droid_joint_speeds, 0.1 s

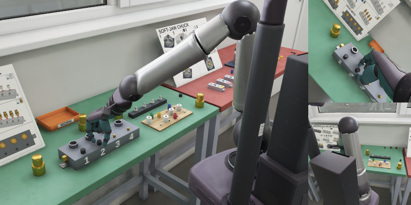R joints -57 14 -5 113 -32 19 45, 364 371 56, 1 1 -100, 82 57 1, 15, tips 15 26 124, 15 68 125, 7 45 69, -10 39 62, -21 39 55. Torso joints 477. Base. Camera -491 683 644, 77 -47 -44, -51 -86 2

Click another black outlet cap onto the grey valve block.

[0.07, -0.08, 0.08, -0.05, 0.11, 0.11, -0.13, 0.84, 0.000, 0.000, 0.000, 0.000, 0.000, 0.000, 0.000, 0.000, 0.000, 0.000, 0.000, 0.000, 0.000, 0.000, 0.000, 0.000, 0.000, 0.000, 0.00]
